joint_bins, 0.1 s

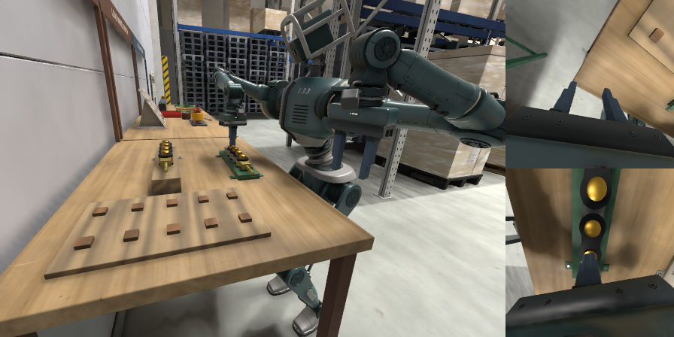R joints 118 49 -111 137 -78 77 -16, 300 -157 80, 1 1 -100, 98 18 2, 0. L joints 101 95 -77 116 -79 112 34, 300 449 163, 0 -1 -100, 20 -98 1, 48. Torso joints 329. Base. Camera 674 741 307, -44 -83 -33, -89 46 4

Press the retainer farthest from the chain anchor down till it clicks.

129 128 129 128 130 129 128 0 128 128 128 128 128 128 128 112 128 128 128 128
